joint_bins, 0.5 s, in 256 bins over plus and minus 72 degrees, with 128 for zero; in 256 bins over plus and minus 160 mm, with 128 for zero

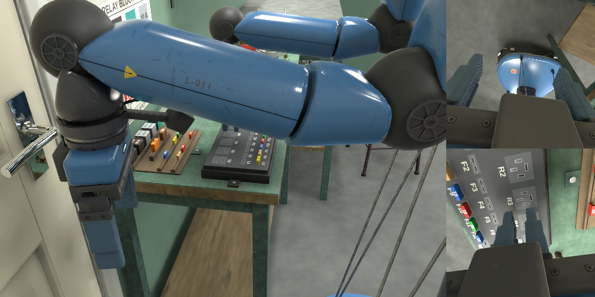R joints 9 -6 104 0 -99 -84, 394 -267 890, 0 0 -100, 97 -26 0, 16. L joints -5 21 87 0 -109 5, 558 171 988, 0 0 -100, 0 -100 0, 94. Torso joints 805. Base. Camera 438 538 1303, -2 -86 -51, -100 5 -4

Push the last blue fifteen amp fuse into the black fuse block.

119 158 91 128 134 137 43 128 128 128 128 128 128 255 128 128 128 128
